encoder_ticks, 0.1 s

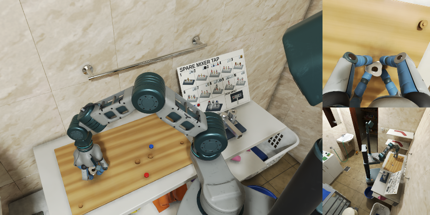R joints 49 -75 42 89 0 49 6, 567 72 34, 0 0 -100, 94 35 0, 32, tips 0 -26 157, 25 0 158, 0 25 158, -27 0 158. Torso joints 595. Base. Camera 55 463 916, 34 -66 -67, -88 -47 2
2601,1195,2530,3056,2051,2607,2116,32,0,-26,157,25,0,158,0,25,158,-27,0,158,595,0,0,2048

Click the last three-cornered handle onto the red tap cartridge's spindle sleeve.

2601,1195,2527,3056,2051,2609,2116,16,0,-2,143,-10,0,135,0,-11,135,10,0,135,595,0,0,2048
